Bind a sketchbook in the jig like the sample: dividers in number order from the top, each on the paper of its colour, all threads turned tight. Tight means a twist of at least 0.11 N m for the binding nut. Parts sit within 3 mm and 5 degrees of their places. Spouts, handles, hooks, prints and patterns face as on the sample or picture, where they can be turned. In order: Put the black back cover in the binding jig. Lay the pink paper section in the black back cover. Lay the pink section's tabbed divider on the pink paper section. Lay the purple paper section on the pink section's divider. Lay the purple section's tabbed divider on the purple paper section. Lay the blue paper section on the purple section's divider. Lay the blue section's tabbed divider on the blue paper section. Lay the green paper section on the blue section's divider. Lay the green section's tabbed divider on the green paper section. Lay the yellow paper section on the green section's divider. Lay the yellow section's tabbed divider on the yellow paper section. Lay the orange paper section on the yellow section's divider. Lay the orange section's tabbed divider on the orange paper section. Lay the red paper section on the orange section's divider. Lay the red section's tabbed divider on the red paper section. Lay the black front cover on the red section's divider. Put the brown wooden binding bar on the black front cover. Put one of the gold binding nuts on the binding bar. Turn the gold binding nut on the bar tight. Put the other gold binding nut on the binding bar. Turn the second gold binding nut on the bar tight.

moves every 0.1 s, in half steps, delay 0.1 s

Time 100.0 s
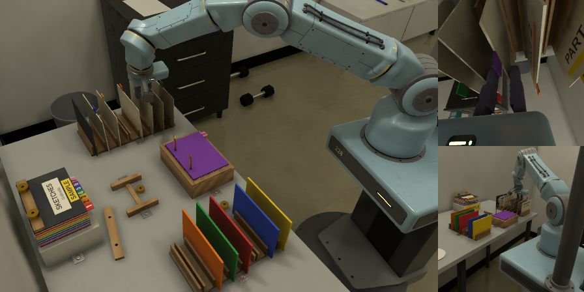C542 R454661474485597521417499444019e533580441

hold
R500500500500500500481
hold
hold
hold
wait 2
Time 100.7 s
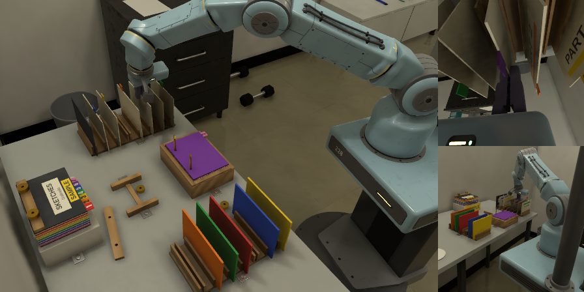C542 R454661474485597521417499444001e533580441

R500498500
R500484500
R500462500
R500428500
R500402500
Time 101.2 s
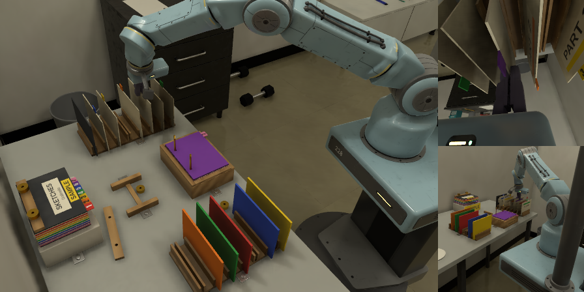C542 R454655474485597521417500444001e535576441

R500388500
R502388498498502498500
R506404496494512496500
R514428492490524492500
R520460486482538488500
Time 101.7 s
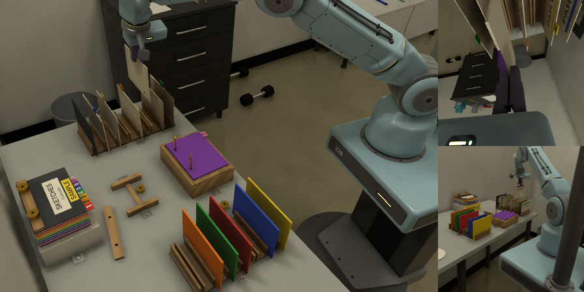C542 R455627473488598519414499450001e539568441

R528482482476550488500
R530496478472556486500
R532498476472558486500
R530500476470558488500
R530498476470556490500
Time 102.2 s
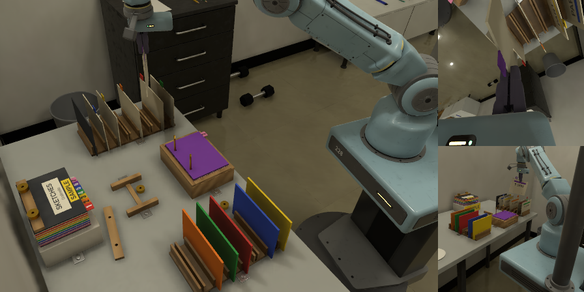C542 R463623467504600496400504496001e539569445

R530500476470554490500
R528504474468554490500
R530508474466556492500
R528514476466554494500
R528518474464554494500
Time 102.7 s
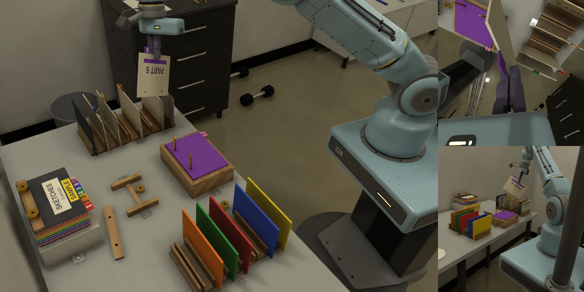C542 R471624460502593464412519544001e544561446

R528520472464552494500
R530520472464552494500
R530520472462550496500e520474494
R530522472460548496500
R532524472458548496500
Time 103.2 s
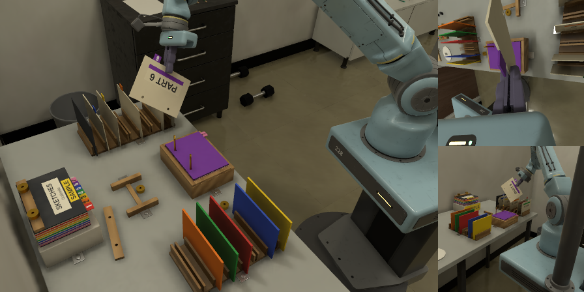C542 R479629452481575437443544570001e550554445

R534526472456546496500
R536530472454544494500
R538532470454540492500
R540534468452538492500
R542536468450536490500
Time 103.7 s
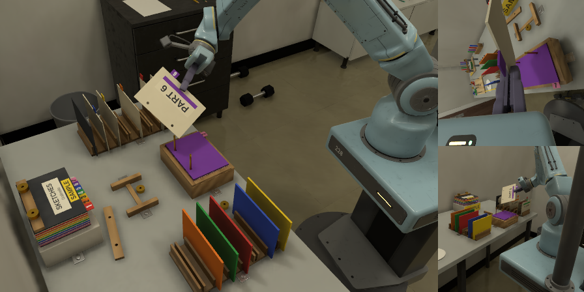C542 R488637444455546424475575561001e551553449

R544538468448532486500
R548542466448530482500
R548544468448528480500
R542542472456522480500
R532538478466514484500
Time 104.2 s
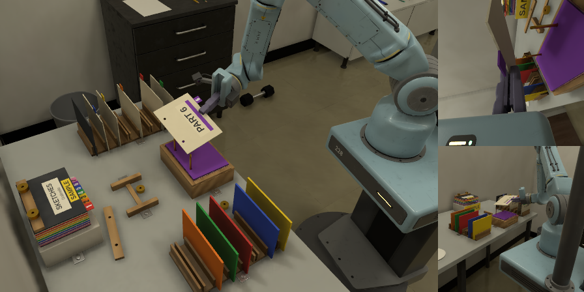C542 R501649436436517425502598521001e545563457

R520528486480508490500
R508520496
R502510498498500498500
hold
R500500500
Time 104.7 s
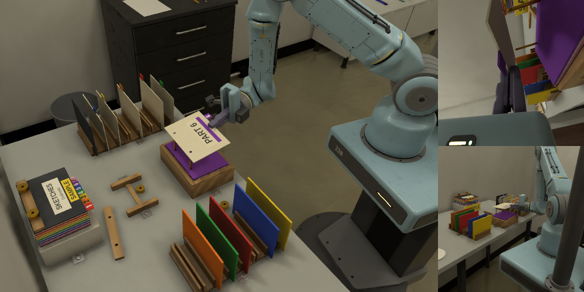C542 R504655433433512426510599507001e542568460

hold
hold
R500502500
R498506500500500502500
R498508500
R500512500
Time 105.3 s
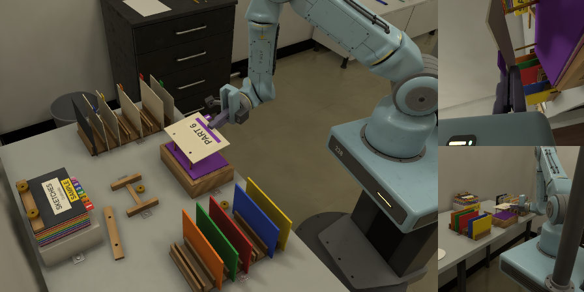C542 R504656434433512426509599508001e541570461

R500518500
R500524500
R500532500
R500538500
R500538500
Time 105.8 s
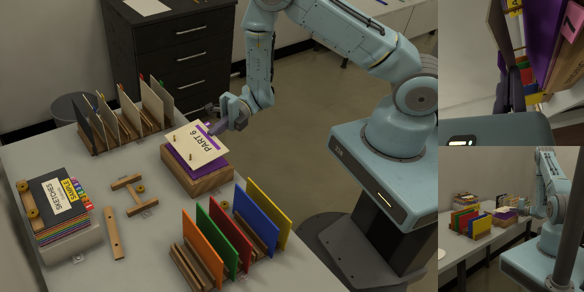C542 R504664434433512426509599508001e538577463

R500534500
R500522500502500500500
R500512502
R500504500
hold
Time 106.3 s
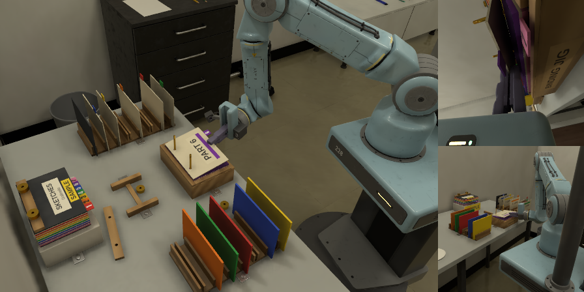C542 R504669434433512426509599508001e536582464

R500500500
hold
R500500500500500500513
hold
hold
hold
